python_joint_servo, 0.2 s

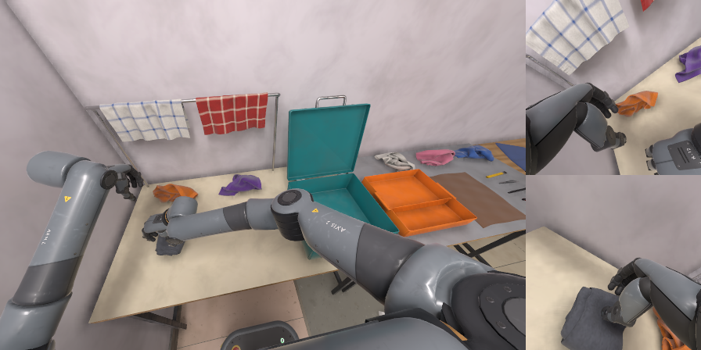R joints 68 -4 -90 58 66 -21 7, 490 314 52, 4 19 -98, 23 95 19, 33, tips 17 20 123, 26 69 125, 6 69 125, -15 70 121. L joints 13 38 -1 116 31 -87 20, 572 341 237, 0 0 -100, -100 -2 0, 40, tips 17 -18 124, 26 -75 125, 6 -75 125, -15 -75 121. Torso joints 726. Base. Head -10 45. Camera 130 -14 683, 70 -12 -71, -17 -98 0
right.servo_j([1.182, -0.073, -1.573, 1.009, 1.154, -0.363, 0.120])
right.gripper.move(0.033)
right.move_thumb(0.017, 0.020, 0.123)
right.move_index(0.026, 0.069, 0.125)
right.move_middle(0.006, 0.069, 0.125)
right.move_ring(-0.015, 0.070, 0.121)
left.servo_j([0.233, 0.663, -0.009, 2.026, 0.549, -1.523, 0.358])
left.gripper.move(0.040)
left.move_thumb(0.017, -0.018, 0.124)
left.move_index(0.026, -0.075, 0.125)
left.move_middle(0.006, -0.075, 0.125)
left.move_ring(-0.015, -0.075, 0.121)
torso.move(0.726)
base.move(0.000, 0.000, 0.000)
head.move(-0.174, 0.786)

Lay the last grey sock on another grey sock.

right.servo_j([1.180, -0.084, -1.573, 0.992, 1.166, -0.351, 0.105])
right.gripper.move(0.046)
right.move_thumb(0.017, 0.011, 0.123)
right.move_index(0.027, 0.076, 0.125)
right.move_middle(0.006, 0.076, 0.125)
right.move_ring(-0.016, 0.077, 0.121)
left.move_thumb(0.016, -0.019, 0.124)
left.move_ring(-0.015, -0.076, 0.121)
